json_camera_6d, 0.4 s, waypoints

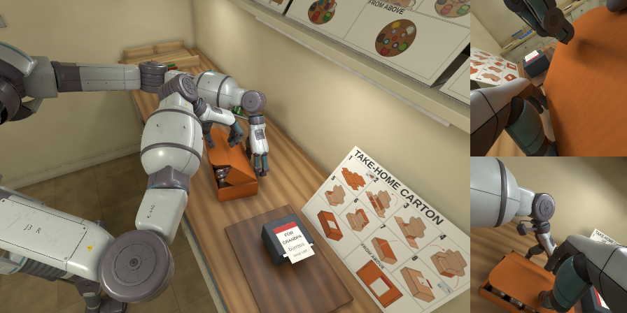R -48 -52 888, 1 71 70, 97 -18 17, 45, tips 21 25 153, 30 90 155, 6 91 154. L 73 33 1029, -8 72 69, -34 -67 67, 76, tips 21 -10 153, 30 -106 155, 6 -106 154. Base. Camera 1659, 2 -71 -70
{"right": {"position": [-0.048, -0.052, 0.888], "rotation": [-0.244, -0.682, 0.690, 0.970, -0.176, 0.168], "gripper": 0.045, "thumb": [0.021, 0.025, 0.153], "index": [0.030, 0.090, 0.155], "middle": [0.006, 0.091, 0.154]}, "left": {"position": [0.073, 0.033, 1.029], "rotation": [-0.939, 0.179, -0.294, -0.336, -0.667, 0.665], "gripper": 0.076, "thumb": [0.021, -0.010, 0.153], "index": [0.030, -0.106, 0.155], "middle": [0.006, -0.106, 0.154]}, "base": [0.000, 0.000, 0.000]}

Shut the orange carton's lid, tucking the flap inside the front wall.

{"right": {"position": [-0.068, -0.027, 0.904], "rotation": [-0.241, -0.683, 0.690, 0.937, -0.349, -0.018], "gripper": 0.045, "thumb": [0.021, 0.025, 0.154], "index": [0.030, 0.091, 0.155], "middle": [0.006, 0.091, 0.154]}, "left": {"position": [0.073, 0.033, 1.029], "rotation": [-0.939, 0.179, -0.295, -0.336, -0.667, 0.665], "gripper": 0.076, "thumb": [0.021, -0.010, 0.153], "index": [0.030, -0.106, 0.155], "middle": [0.006, -0.107, 0.155]}, "base": [0.000, 0.000, 0.000]}
